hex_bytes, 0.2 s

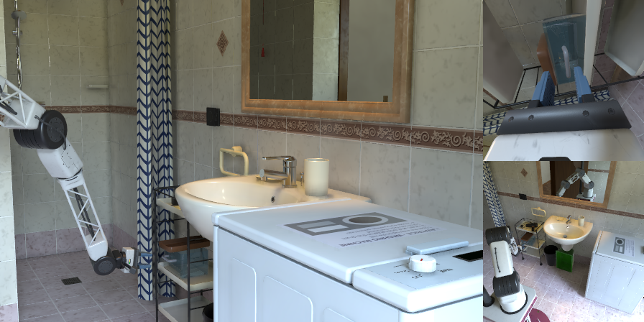R -387 686 2224, 85 15 50, -10 99 -11, 36. Camera 1119, 0 12 99, 100 0 0

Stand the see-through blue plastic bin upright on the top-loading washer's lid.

7F88498C28267EB85B9EC
